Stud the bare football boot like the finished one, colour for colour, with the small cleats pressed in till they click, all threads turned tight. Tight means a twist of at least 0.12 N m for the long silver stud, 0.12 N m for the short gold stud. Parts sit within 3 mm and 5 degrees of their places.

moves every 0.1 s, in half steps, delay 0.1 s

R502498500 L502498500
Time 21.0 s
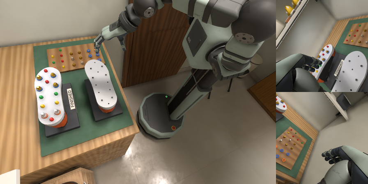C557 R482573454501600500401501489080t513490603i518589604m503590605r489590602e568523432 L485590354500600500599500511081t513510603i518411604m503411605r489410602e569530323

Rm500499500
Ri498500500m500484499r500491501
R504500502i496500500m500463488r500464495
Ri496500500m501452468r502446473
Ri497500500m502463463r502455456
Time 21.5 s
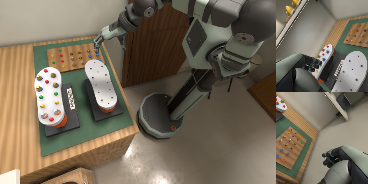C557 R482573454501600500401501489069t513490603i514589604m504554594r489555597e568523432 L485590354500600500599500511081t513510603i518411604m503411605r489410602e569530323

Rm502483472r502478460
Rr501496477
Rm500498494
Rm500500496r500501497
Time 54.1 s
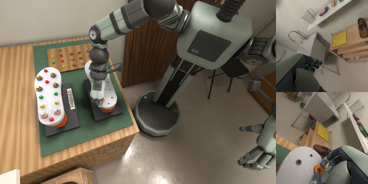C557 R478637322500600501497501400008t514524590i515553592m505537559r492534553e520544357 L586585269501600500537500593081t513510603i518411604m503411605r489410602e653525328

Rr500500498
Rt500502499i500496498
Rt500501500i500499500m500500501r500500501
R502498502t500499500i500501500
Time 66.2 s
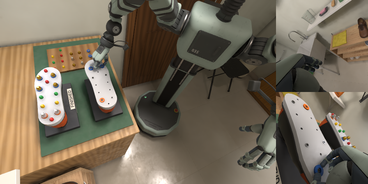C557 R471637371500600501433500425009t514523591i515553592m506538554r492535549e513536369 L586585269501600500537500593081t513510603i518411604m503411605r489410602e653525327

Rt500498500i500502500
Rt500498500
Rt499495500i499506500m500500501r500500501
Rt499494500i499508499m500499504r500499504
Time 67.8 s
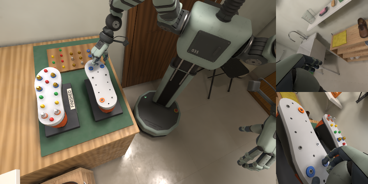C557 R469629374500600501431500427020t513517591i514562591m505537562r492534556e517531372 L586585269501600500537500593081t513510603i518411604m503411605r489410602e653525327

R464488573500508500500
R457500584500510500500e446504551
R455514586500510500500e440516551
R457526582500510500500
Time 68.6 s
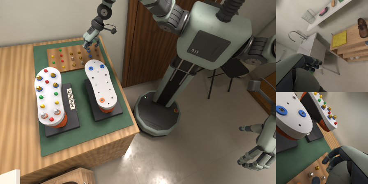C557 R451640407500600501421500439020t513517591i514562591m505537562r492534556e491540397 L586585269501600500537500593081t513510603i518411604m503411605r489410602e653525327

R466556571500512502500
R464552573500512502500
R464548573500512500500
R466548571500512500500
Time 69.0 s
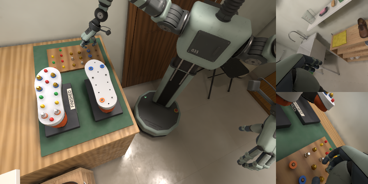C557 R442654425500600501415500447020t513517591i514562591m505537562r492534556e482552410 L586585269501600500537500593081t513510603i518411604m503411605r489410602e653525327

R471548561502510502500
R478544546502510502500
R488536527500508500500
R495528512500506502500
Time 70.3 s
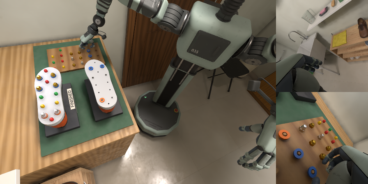C557 R437668433499600501412500453020t513517591i514562591m505537562r492534556e478565421 L586585269501600500537500593081t513510603i518411604m503411605r489410602e653525327

R500516502
R502512502
R504506502
R504502500
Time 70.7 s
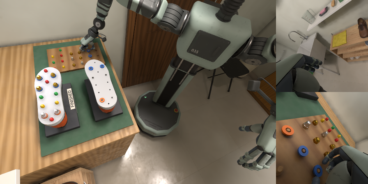C557 R437671433499600501412500453020t513517591i514562591m505537562r492534556e478567422 L586585269501600500537500593081t513510603i518411604m503411605r489410602e653525327

hold
hold
R502498502t501502500i500498500
Rt501505499i500495500
hold
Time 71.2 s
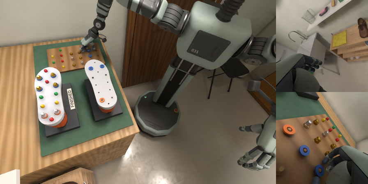C557 R437672433499600501412500453019t514517591i514561591m505537562r492534556e478567423 L586585269501600500537500593081t513510603i518411604m503411605r489410602e653525327

Rt500504500i500495500
Ri500495500
Ri501495500
Rt500502500i500495500
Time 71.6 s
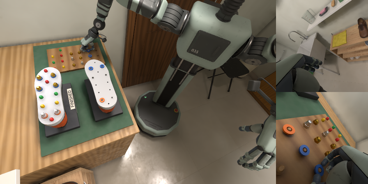C557 R437672433499600501412500453011t514522591i515555591m506537562r492534556e478567423 L586585269501600500537500593081t513510603i518411604m503411605r489410602e653525327

Rt500500499i500499500
Rt500501499i500498499m500500499r500500499
Rt501503498i501497498m500500497r500500497
hold
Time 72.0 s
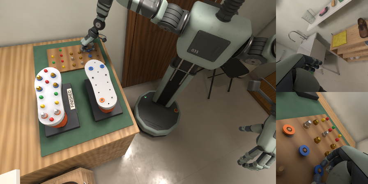C557 R437672433499600501412500453010t514523590i515553591m506537561r492534555e478567423 L586585269501600500537500593081t513510603i518411604m503411605r489410602e653525327

Rt501504499i501496498m500500497
Rm500500497r500500498
Rr500500498
Rt499502499m500500497r500500498
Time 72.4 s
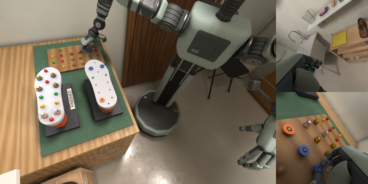C557 R437672433499600501412500453009t515524590i515553591m506537558r492534552e478567423 L586585269501600500537500593081t513510603i518411604m503411605r489410602e653525327

hold
R500496502m500500498r500500498
R500494502
R500488502
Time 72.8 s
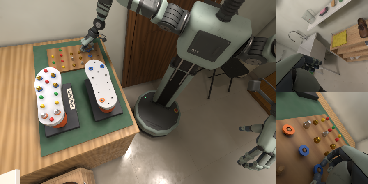C557 R437671433499600501412500453008t514524590i515553591m506537555r492534550e478567422 L586585269501600500537500593081t513510603i518411604m503411605r489410602e653526327

R502482502
R502478502t500503499i500495499r500501499
R502480500
R504488500
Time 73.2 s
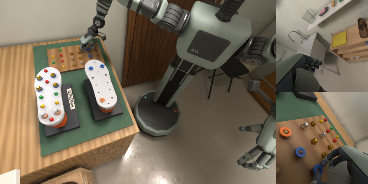C557 R437667433499600501412500453008t514524591i515553592m506537555r492535548e478564420 L586585269501600500537500593081t513510603i518411604m503411605r489410602e653525327

hold
hold
hold
R502484502
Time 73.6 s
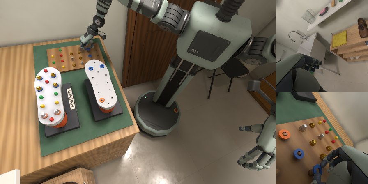C557 R437667433499600501412500453008t514524591i515552592m506537555r492535548e478564420 L586585269501600500537500593081t513510603i518411604m503411605r489410602e653525327

R504468498500498500500
R508456481
R515450465500496500500
R521446442500494500500
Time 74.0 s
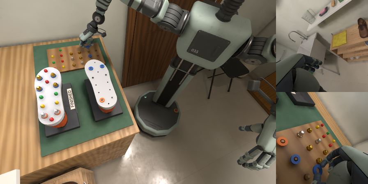C557 R438659429499600501412500452008t514524591i515552592m506537555r492535548e480558414 L586585269501600500537500593081t513510603i518411604m503411605r489410602e653525327

R526442426500492498500
R529440419500492498500
R529440419498490500500
R528436421498490500500
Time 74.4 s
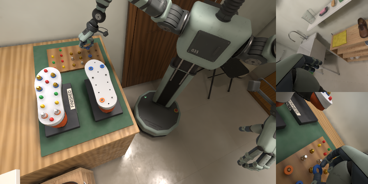C557 R443646411500600501416500446008t514524591i515552592m506537555r492535548e487545400 L586585269501600500537500593081t513510603i518411604m503411605r489410602e653525327

R528432425500490500500
R528430427500490500500
R526434426500490500500
R529450417500490500500
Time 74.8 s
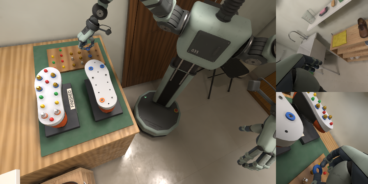C557 R449632394499600501420500440008t514524591i515552592m506537555r492535548e501534386 L586585269501600500537500593081t513510603i518411604m503411605r489410602e653525327

R531468409500490500500
R532484405500490500500
R532494403500490500500
R534498403498490500500
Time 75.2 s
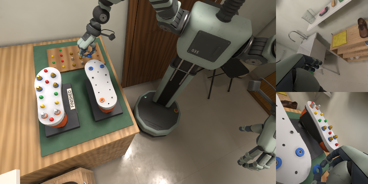C557 R455628373499600501425500434008t514524591i515552592m506537555r492535548e514532373 L586585269501600500537500593081t513510603i518411604m503411605r489410602e652525328

R532500407498490500500
R529506419500490500500
R523514436500490500500
R515522459500492500500
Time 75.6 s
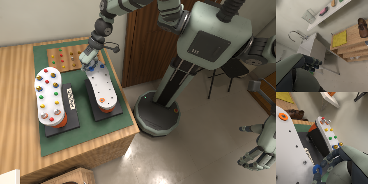C557 R462630354500600501430500428008t514524591i515552592m506537555r492535548e523535364 L586585269501600500537500593081t513510603i518411604m503411605r489410602e653525328

R507526483500492500500
R502522496498494500500
R500516502
hold
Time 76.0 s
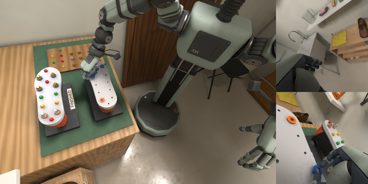C557 R462635352500600501433500426008t514524591i515552592m506537555r492535548e521538362 L586585269501600500537500593081t513510603i518411604m503411605r489410602e653525328

hold
Ri501495497r500501500
hold
R502500502500498500500
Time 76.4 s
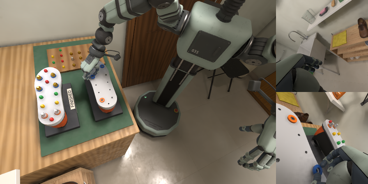C557 R462635352500600501433500426008t514524591i515552592m506537555r492536548e520538362 L586585269501600500537500593081t513510603i518411604m503411605r489410602e653525328

R500502502
R500504502
R502504502
R502504502
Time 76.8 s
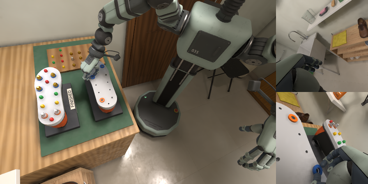C557 R462636352500600501434500425008t514524591i515552592m506537555r492536548e520538362 L586585269501600500537500593081t513510603i518411604m503411605r489410602e653525328

R502504502
R502504502
hold
hold
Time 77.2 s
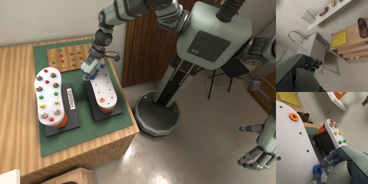C557 R462637352500600501434500425008t514524591i515552592m506537555r492536548e519539362 L586585269501600500537500593081t513510603i518411604m503411605r489410602e653525328

Rt500502499i501496498
R502498502t500501500i500499500
Rt500499500i500501500
hold
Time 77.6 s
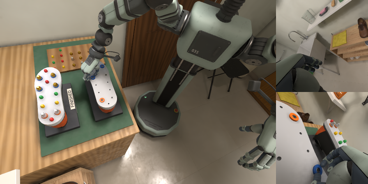C557 R462637352500600501434500425008t514524591i515552592m506537555r492536548e519539362 L586585269501600500537500593081t513510603i518411604m503411605r489410602e653525328

Rt500498500
Rt499496500i499505500m500500503r500499503
Rt499493501i499508500m500500505r500499504
Rt499495500i499508500m500500505r500498505
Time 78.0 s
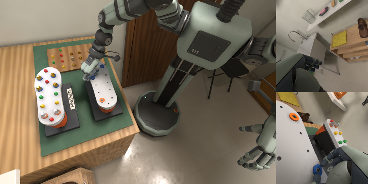C557 R462637352500600501434500425015t514519591i514557592m506537557r492535551e519539362 L586585269501600500537500593081t513510603i518411604m503411605r489410602e653525328

R502496502m500500505r500499504
R502492502t500500499r500499503
R502486502
R502484502r500500501
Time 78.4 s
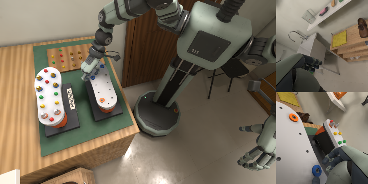C557 R462635352500600501434500425020t513517590i514562592m506537562r492534555e520538362 L586585269501600500537500593081t513510603i518411604m503411605r489410602e653525328

hold
hold
hold
R500482504
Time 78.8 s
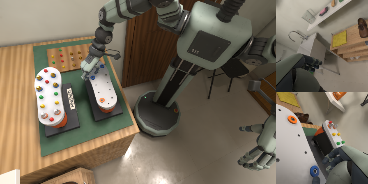C557 R462634352500600501434500425020t513517590i514562592m506537562r492534555e521537362 L586585269501600500537500593081t513510603i518411604m503411605r489410602e653525328

R497466512
R491466539500502500500e496484518
R486478567
R477490586500502500500
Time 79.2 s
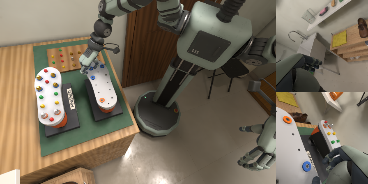C557 R460628360500600501433500426020t513517590i514562592m506537562r492534555e519533368 L586585269501600500537500593081t513510603i518411604m503411605r489410602e653525328

R472496597
R472500601500504500500
R472502601
R474510598500502500500
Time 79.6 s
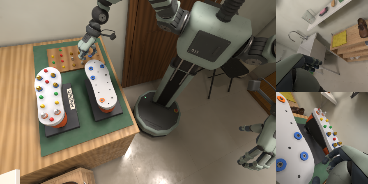C557 R453628384499600501431500427020t513517590i514562592m506537562r492534555e507532382 L586585269501600500537500593081t513510603i518411604m503411605r489410602e653525328

R476522594500502500500
R477542586500504500500
R480558578
R480568572500504500500
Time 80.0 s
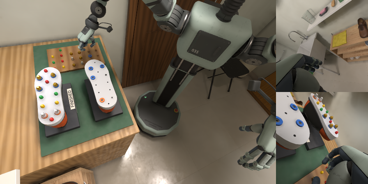C557 R447639403500600501430501429020t513517590i514562592m506537562r492534555e493538397 L586585269501600500537500593081t513510603i518411604m503411605r489410602e653525327

R482572570
R484574568500502502500
R485572563500504502500
R488568553
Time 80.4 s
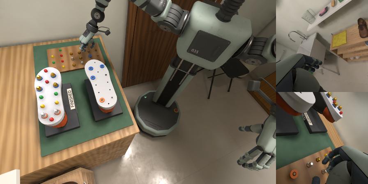C557 R443653416500600501428500430020t513517590i514562592m506537562r492534555e482552411 L586585269501600500537500593081t513510603i518411604m503411605r489410602e653525327

R491558539
R494544523500502502500
R499532510
R502522504500502500500
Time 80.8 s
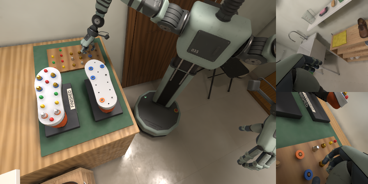C557 R442664422499600501427500431020t513517590i514562592m506537562r492534555e479561418 L586585269501600500537500593081t513510603i518411604m503411605r489410602e653525327

R502514502
R502506502
hold
hold
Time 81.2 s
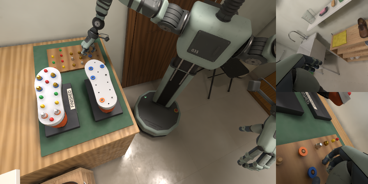C557 R442667422500600501427500432020t513517590i514562592m506537562r492534555e478562419 L586585269501600500537500593081t513510603i518411604m503411605r489410602e653525327

hold
R504508500
R504518500
R502520502
R502516502
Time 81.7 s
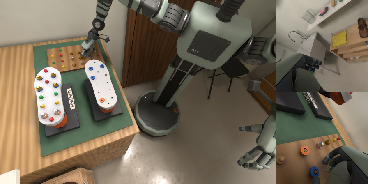C557 R442669422500600501427500432020t513517590i514562592m506537562r492534555e478565420 L586585269501600500537500593081t513510603i518411604m503411605r489410602e653525327

R504510500
R504506500
hold
R502500502
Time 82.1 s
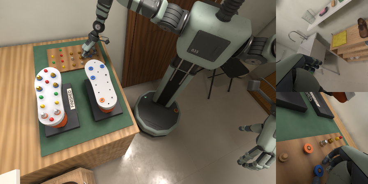C557 R442672422500600501427500432020t513517590i514562592m506537562r492534555e478566421 L586585269501600500537500593081t513510603i518411604m503411605r489410602e653525327

Rt500502500i500498500
Rt501505500i501495500
hold
Ri501495500
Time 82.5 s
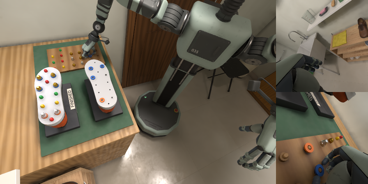C557 R442672422500600501427500432013t514521590i515558592m506537562r492534555e478566421 L586585269501600500537500593081t513510603i518411604m503411605r489410602e653525327

Ri500495500
Rt500501500i500495500
Rt500502500i500495500
Rt500503500i500495500
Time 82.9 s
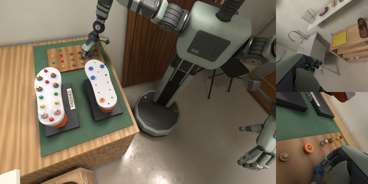C557 R442672422500600501427500432010t514522591i515553592m506537562r492534555e478566421 L586585269501600500537500593081t513510603i518411604m503411605r489410602e653525327

Rt500500499i500499499
Rt501503499i501497498m500500498r500500498
Rm500500497
Rt501504499i501496499r500500497
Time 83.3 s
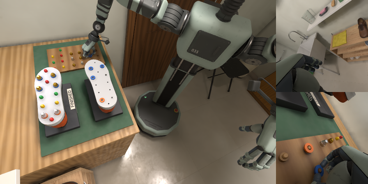C557 R442672422500600501427500432009t515523590i515552592m506537560r492534554e478566421 L586585269501600500537500593081t513510603i518411604m503411605r489410602e653525327

Rt500504499m500500497
Rm500500497r500500498
Ri501495498r500500498
R502498500
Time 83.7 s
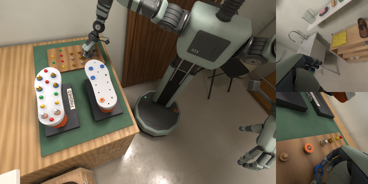C557 R442672422500600501427500432008t515524591i515553592m506537557r492534551e478566421 L586585269501600500537500593081t513510603i518411604m503411605r489410602e653525327

R500496500m500500498r500500498
R500494500
R500488500
R502482502m500500499r500501499
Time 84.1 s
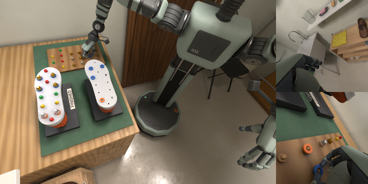C557 R441671421500600501427500432008t515524591i516552592m506537555r492534549e478565421 L586585269501600500537500593081t513510603i518411604m503411605r489410602e653525327

R504480502
R504480502
hold
hold
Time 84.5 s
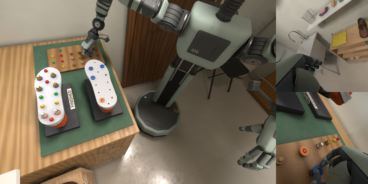C557 R442667422500600501427500432008t515524591i516552592m506537555r492535549e478563419 L586585269501600500537500593081t513510603i518411604m503411605r489410602e653525327

R500498500
hold
R502494502
R504482502
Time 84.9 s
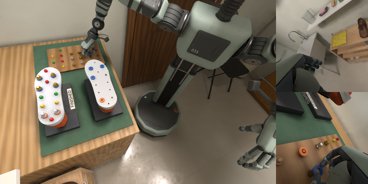C557 R441667422500600501427500432008t515524591i516552592m506537555r492535549e478563419 L586585269501600500537500593081t513510603i518411604m503411605r489410602e653525327

R506468498
R511454487
R516442477
R527430462502498500500
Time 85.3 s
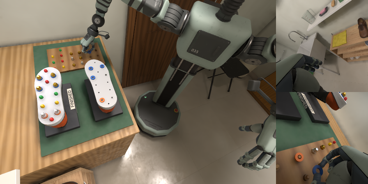C557 R443658419499600501427500432008t515524591i516552592m506537555r492535549e481555413 L586585269501600500537500593081t513510603i518411604m503411605r489410602e653525327

R534420447500496500500
R537418441500496500500
R539420439
R541422436500498500500
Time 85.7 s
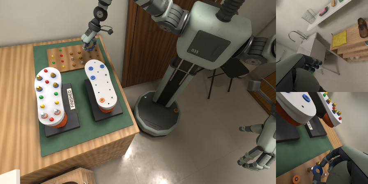C557 R451638404499600501428500430008t515524591i516552592m506537555r492535549e491541398 L586585269501600500537500593081t513510603i518411604m503411605r489410602e653525327

R543428432500496498500
R546444426
R549464418500496500500
R553482411
